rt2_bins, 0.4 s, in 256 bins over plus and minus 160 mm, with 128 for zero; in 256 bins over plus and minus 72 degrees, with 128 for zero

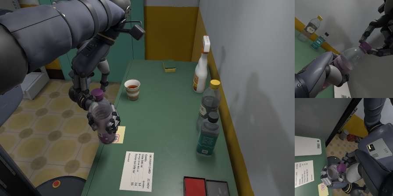R 403 54 1172, 0 5 -100, -66 -75 -4, 23, tips 14 28 124, 25 67 125, 5 66 124, -10 42 57, -22 41 51. L 406 26 1060, 21 -98 -2, -98 -21 -6, 24, tips 16 -28 122, 21 -70 124, 4 -63 123, -12 -66 121, -27 -76 109. Camera 594 -354 1506, -10 76 -65, 99 11 -2

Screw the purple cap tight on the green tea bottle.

0 128 127 128 126 132 47 233 128 128 128 128 128 128 128 128 128 128 128 128 128 128 128 128 128 128 128 128 128 232 128 128 128 128 128 128 128 128 128 128 128 128 128 128 128
